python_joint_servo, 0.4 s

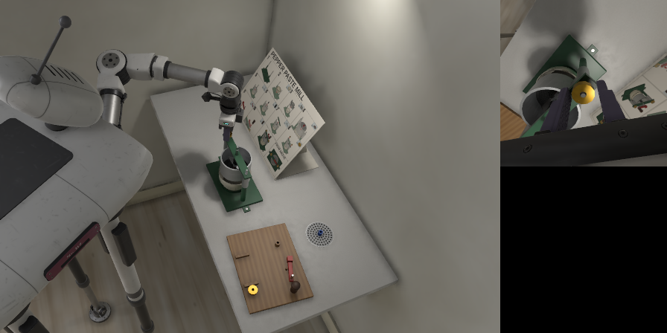R joints -41 108 84 111 71 89 -2, 671 -131 186, 0 1 -100, 93 36 1, 37. Torso joints 585. Camera -199 -634 1304, 56 26 -79, 52 -85 9
arm.servo_j([-0.714, 1.893, 1.461, 1.934, 1.238, 1.561, -0.032])
arm.gripper.move(0.037)
torso.move(0.585)

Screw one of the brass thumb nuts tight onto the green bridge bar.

arm.servo_j([-0.717, 1.918, 1.478, 1.938, 1.223, 1.536, -0.916])
torso.move(0.586)
